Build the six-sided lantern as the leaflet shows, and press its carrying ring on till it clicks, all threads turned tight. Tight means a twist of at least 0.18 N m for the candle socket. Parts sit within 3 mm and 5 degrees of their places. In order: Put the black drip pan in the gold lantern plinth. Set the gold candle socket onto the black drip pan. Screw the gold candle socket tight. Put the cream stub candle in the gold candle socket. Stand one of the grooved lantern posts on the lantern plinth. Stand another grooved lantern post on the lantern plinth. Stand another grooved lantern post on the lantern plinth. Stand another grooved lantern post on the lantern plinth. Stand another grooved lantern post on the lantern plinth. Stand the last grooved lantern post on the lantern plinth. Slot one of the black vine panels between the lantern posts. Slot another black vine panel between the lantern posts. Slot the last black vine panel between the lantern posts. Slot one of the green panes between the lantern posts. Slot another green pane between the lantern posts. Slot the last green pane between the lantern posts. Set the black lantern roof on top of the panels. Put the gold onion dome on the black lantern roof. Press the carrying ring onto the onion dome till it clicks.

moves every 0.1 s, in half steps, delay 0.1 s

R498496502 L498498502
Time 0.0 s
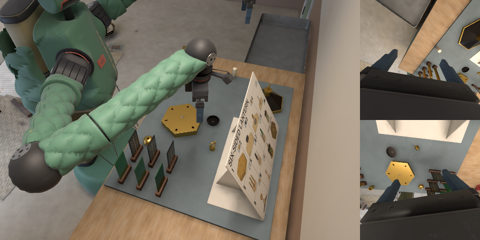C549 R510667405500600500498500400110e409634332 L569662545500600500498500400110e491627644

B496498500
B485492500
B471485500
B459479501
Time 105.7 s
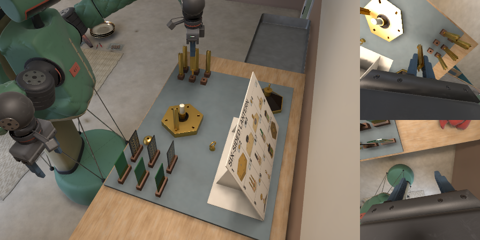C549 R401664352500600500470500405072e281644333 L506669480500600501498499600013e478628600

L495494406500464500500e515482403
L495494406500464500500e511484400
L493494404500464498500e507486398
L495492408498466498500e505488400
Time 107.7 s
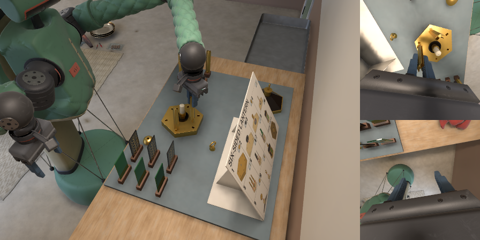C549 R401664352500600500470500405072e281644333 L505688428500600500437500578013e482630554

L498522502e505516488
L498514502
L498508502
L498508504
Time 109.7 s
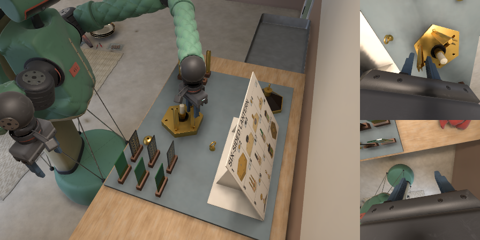C549 R401664352500600500470500405072e281643333 L505698428500600500437500578030e484635553

L496472504e495488490
L498446504e491476490
L498418504500498500500e488470491
L495404512500492500500e486462495
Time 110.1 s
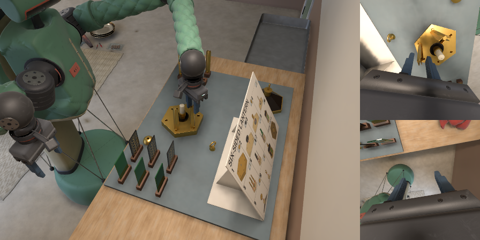C549 R401664352500600500470500405072e281644333 L505691429500600500437500578030e483631554

L494404536500476500500e485454519
L491418564500458500500e484452547
L488450585500446500500e487462567
L487476595500438500500e486470577
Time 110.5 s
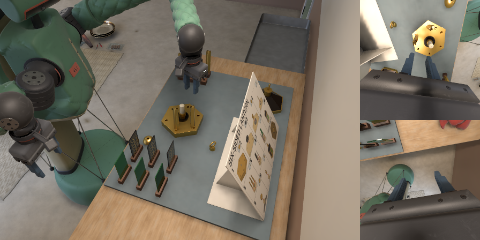C549 R401664352500600500470500404072e281644333 L503672440501600500418501557030e478618565

L487492597500434500500e486474579
L487496597500432500500e482476581
L485498597500434502500e478476579
L485496599500434502500e474476581
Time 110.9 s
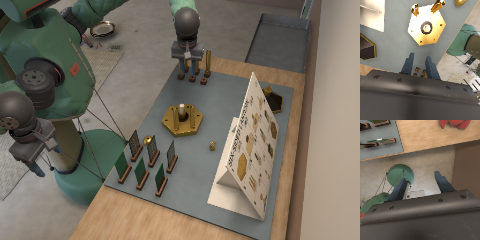C549 R401664352500600500470500405072e281644333 L501672461500600500401500511030e474612585

L485496599500434500500e472476579
L485496599500434500500e468478580
L487496597500434500500e466480574
L487496595500436502500e464482572
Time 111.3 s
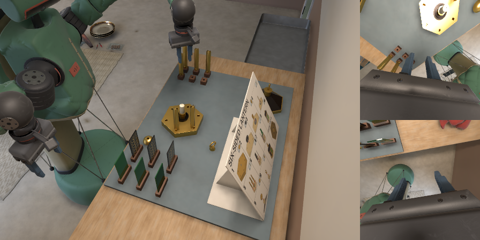C549 R401664352500600500470500405072e281644333 L498671482501600500407501462030e465606605

L487496597500434502500e460482572
L485498597502434500500e456484572
L485502599502434500500e454486572
L487510593500438500500e457492568
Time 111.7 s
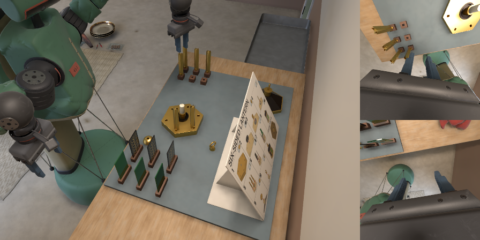C549 R401664352500600500470500405072e281644333 L495672503500600500437500422030e455602622

L490536580500446500500e469504555
L491560562500458500500e486516539
L494560534500478500500e503520516
L497548514500492500500e512518501
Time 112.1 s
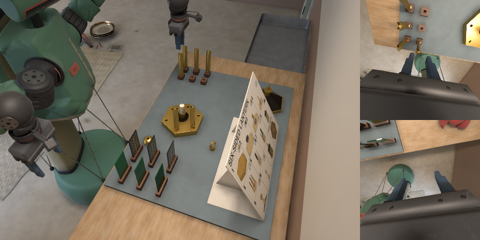C549 R401664352500600500470500405072e281644333 L493682516500600500464500407030e450604633

L498526502
L496508502
L496498504500500500500
hold
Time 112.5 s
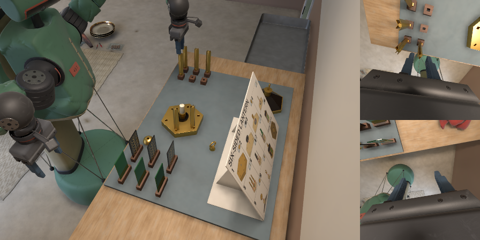C549 R401664352500600500470500404072e281644333 L493686516500600500464500407030e450606633

L498500502500500500497
L498514500
L498530500
L500540502
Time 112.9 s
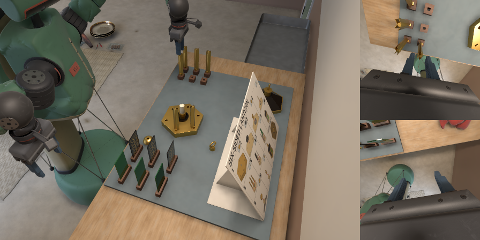C549 R401664352500600500470500405072e281644333 L493690516500600500464500407027e452607633

L500544502500500500500
L498538502e517514489
L498530502e513508489
L498516502
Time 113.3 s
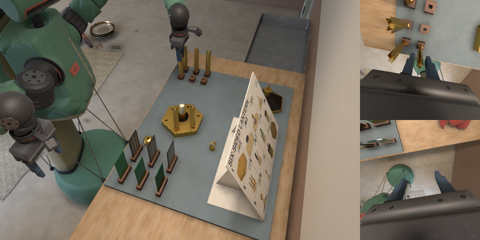C549 R401664352500600500470500405072e281644333 L493699516500600500464500407027e454610632

hold
hold
L498498502500500500473
hold
hold
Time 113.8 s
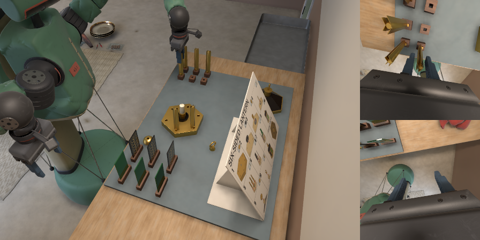C549 R401664352500600500470500405072e281644333 L493700516500600500464500407024e455610632

hold
hold
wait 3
L498474502
L498446502
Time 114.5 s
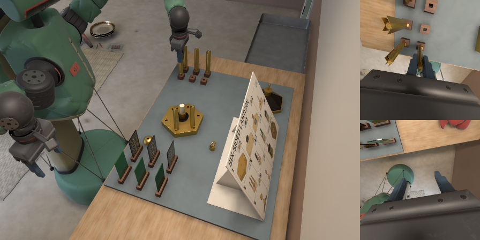C549 R401664352500600500470500405072e281644333 L493699516500600500464500407013e454610632

L498416502e480470499
L496396498500502500500e478462495
L491396478500510500500e489464479
L488406455500518500500e502466458
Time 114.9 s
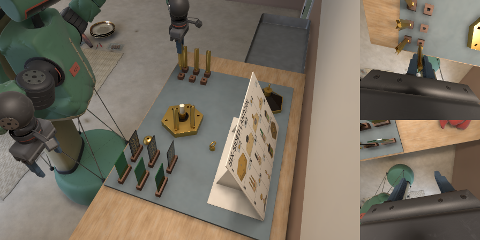C549 R401664352500600500470500405072e281644333 L493681515500600500463500407013e450603631

L484438429500528500500e521476437
L481464409500534500500e536486422
L479484403500538500500e542494414
L477490403498540500500e540500414
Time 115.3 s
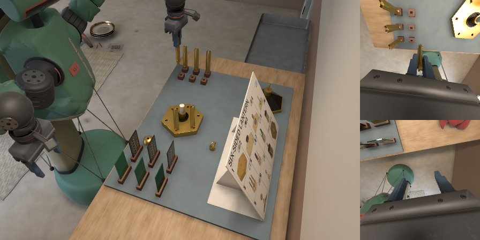C549 R401664352500600500470500405072e281644333 L490670499500600501444501417013e455598616

L475494405498540500500e540502412
L477494407498538500500e539506410
L477494405500538500500e537508408
L477494405500538500500e533510406
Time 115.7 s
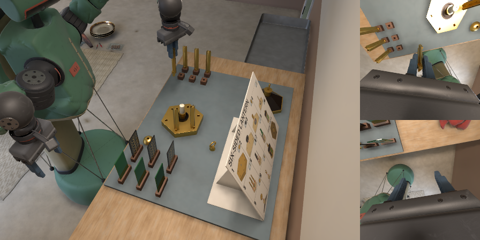C549 R401664352500600500470500405072e281644333 L485669477500600500422500438013e463599598

L477494403498538500500e531512401
L477494405498538500500e527514403
L477498407500538500500e525518401
L479508407500538498500e525524399
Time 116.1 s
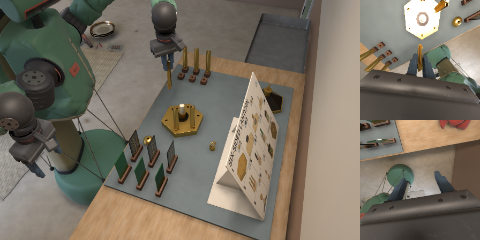C549 R401664352500600500470500405072e281644333 L481668455500600501407500463013e468601578

L482534421498532498500e524532413
L485558443498522500500e525538431
L491560472498512500500e522536457
L496550492e517530475
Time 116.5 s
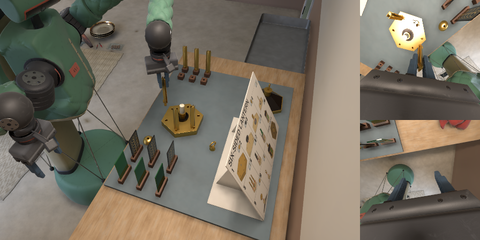C549 R401664352500600500470500405072e281643333 L478677440500600501401500483013e473607565

L498526502500502500500e509518484
hold
hold
hold
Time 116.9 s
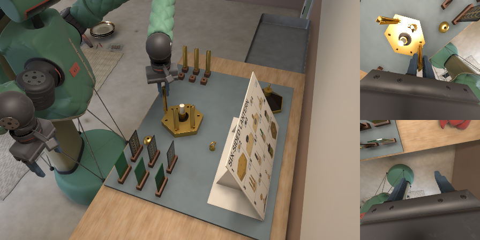C549 R401664352500600500470500405072e281644333 L478683439500600501401500484013e473609564

L498514502
L498532502
L498540502
L498536502498498500500
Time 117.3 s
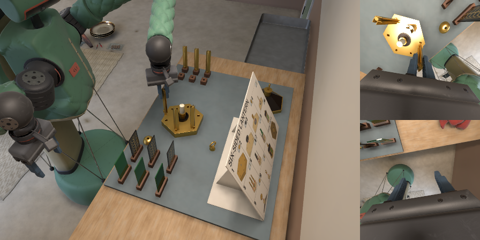C549 R401664352500600500470500405072e281644333 L478688439500600501401500484013e475612564

L498524502e507514488
L498514502e505508486
L496508502e505508486
L498506502e505510488
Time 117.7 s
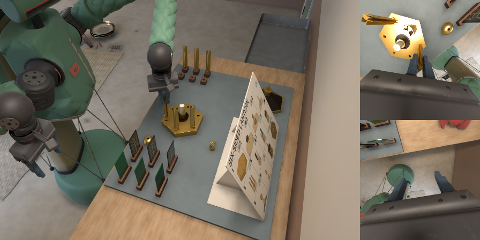C549 R401664352500600500470500405072e281643333 L478693439500600500401500484013e476613563

L498504502
hold
L498496502
hold
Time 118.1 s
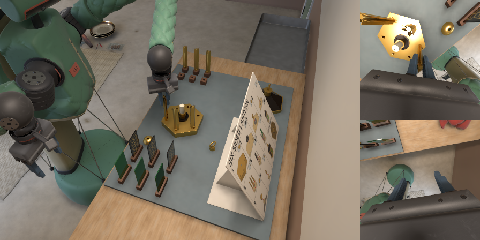C549 R401664352500600500470500405072e281644333 L477694439500600500401500484013e476614563

L498496502
L498504502
L498510502
L498514502
L498512502
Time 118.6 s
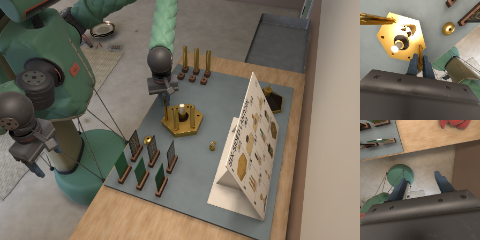C549 R401664352500600500470500405072e281644333 L477696439500600500401500484013e476614563

L498506502
hold
hold
L498498502500500500517
hold
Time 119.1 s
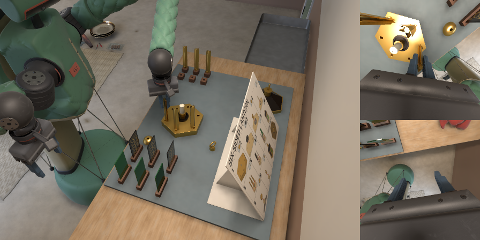C549 R401664352500600500470500405072e281644333 L477698439500600500401500484013e477615563

hold
hold
hold
hold
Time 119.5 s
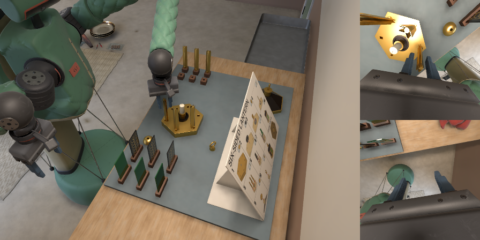C549 R401664352500600500470500405072e281644333 L478698439500600500401500484030e477616563

hold
hold
hold
L498476502
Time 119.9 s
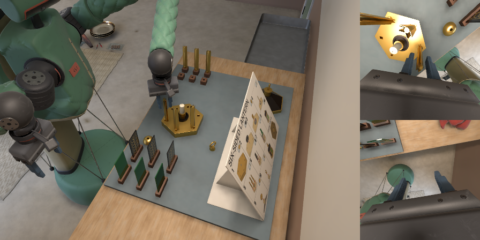C549 R401664352500600500470500405072e281644333 L477698439500600500401500484030e477616563

L498450502e492484498
L500422504500502500500e484470499
L501406510500506500500e484468505
L513404527500520500500e491480524
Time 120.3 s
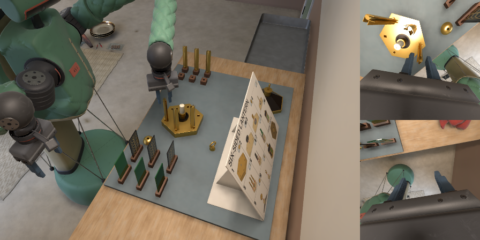C549 R401664352500600500470500405072e281644333 L478686439500600500401500485030e474609565

L528418547500534500500e498496542
L541446568500546500500e507518556
L544474576500554500500e513534563
L546492580500560500500e515542565
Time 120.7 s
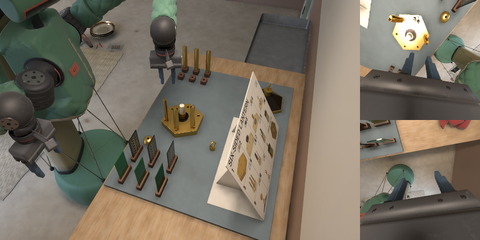C549 R401664352500600500470500405072e281644333 L484672450500600500401500513030e474611579

L546496580500560500500e513542565
L546498580500560500500e511544563
L546498582500560500500e507542560
L548498581500560500500e505542558
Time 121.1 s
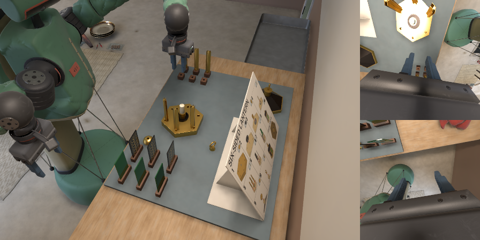C549 R401664352500600500470500405072e281644333 L495671468500600499417500555030e475620595

L548496581500560498500e501540556
L546498580500560498500e499540554
L546498580500560500500e497538552
L548496583502560500500e497536550
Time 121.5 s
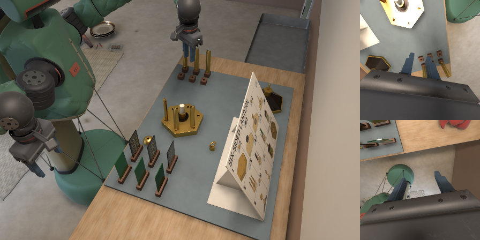C549 R401664352500600500470500405072e281644333 L505671485500600499449501586030e474628609

L548498583502560498500e496536548
L546498582500560500500e491534550
L546498580500560500500e492534544
L548502583500560500500e492534542
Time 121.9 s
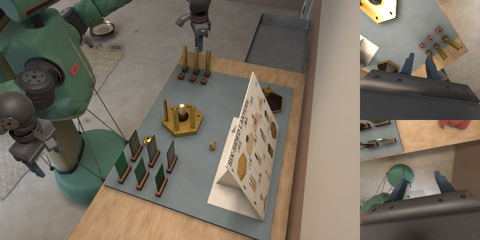C549 R401664352500600500470500405072e281644333 L516672502499600500492500600030e472635621

L544514576500558500500e492536540
L537538564500548498500e494542536
L528558547500534498500e499544526
L515562527500520500500e503538512
